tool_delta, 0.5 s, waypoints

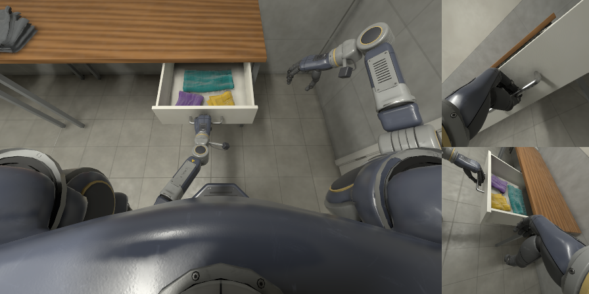R 319 502 470, 0 100 0, -87 0 50, 61, tips 15 9 124, 21 85 125, 4 85 125, -13 85 122, -28 87 109. L -65 689 402, 0 82 57, 0 57 -82, 0, tips 13 -41 123, 22 -46 124, 5 -48 122, -12 -51 120, -28 -53 109. Base. Head 0 69. Camera 1379, 0 93 36, 100 0 0

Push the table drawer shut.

R500500500500500500499t499499500i500500500m501500500r500500500l500500500 L499491500501500500500t506469485i497514493m499503499r499500500l501502499 B509500500 E500499
